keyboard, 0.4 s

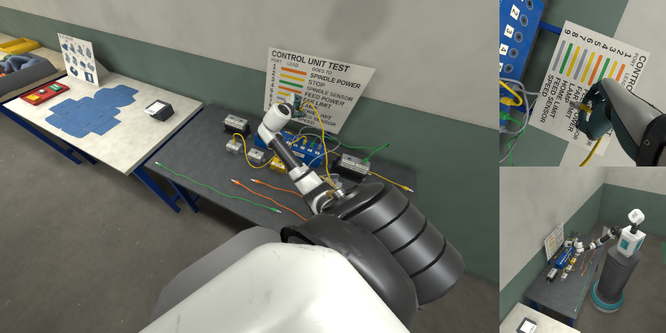R 227 451 603, 88 37 28, -30 1 95, 3, tips 17 34 106, 18 59 108, 6 46 62, -10 43 55, -22 42 50. Base. Head -33 55. Camera 730, 0 82 57, 100 0 0

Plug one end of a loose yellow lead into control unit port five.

> x3 B 23 -5 0.1
